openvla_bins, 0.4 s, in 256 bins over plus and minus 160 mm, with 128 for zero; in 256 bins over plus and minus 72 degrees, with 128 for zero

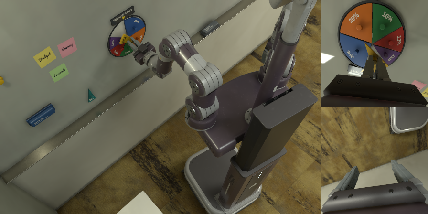R 627 -286 1747, 6 52 85, -87 45 -21, 94. L -136 -304 1445, -66 -63 42, -74 65 -18, 13. Base. Camera 2237, -6 -51 -86

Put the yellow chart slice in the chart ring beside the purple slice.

128 128 128 128 128 128 255 112 119 121 119 120 133 10 128 128 128
